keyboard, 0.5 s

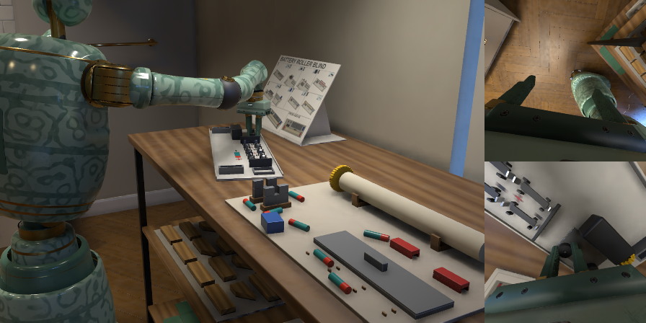R 37 415 1659, 0 100 0, -86 0 52, 23. L -680 314 1806, 0 100 0, 81 0 -59, 110. Base. Camera 442, 0 30 95, 100 1 0

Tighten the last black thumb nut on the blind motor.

R> e1 z15
